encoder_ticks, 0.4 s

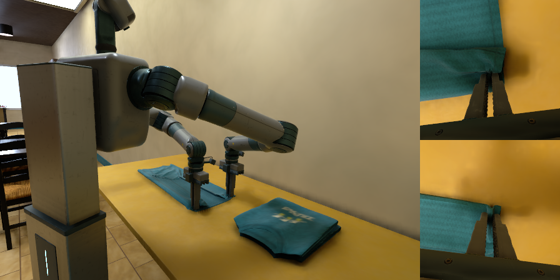R joints 61 48 -88 106 -114 77 80, 534 -269 817, 0 0 -100, -34 -94 0, 11. L joints 70 -14 -112 98 -112 76 98, 326 -195 817, 0 -1 -100, -34 -94 1, 9. Torso joints 800. Base. Camera -465 -711 1293, 85 49 -18, 50 -87 3
2746,2590,1046,3249,749,2926,2962,11,2846,1893,774,3167,770,2918,3165,9,800,0,0,2048

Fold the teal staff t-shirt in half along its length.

2744,2586,1046,3244,748,2924,2962,5,2846,1891,770,3162,772,2922,3163,4,800,0,0,2048
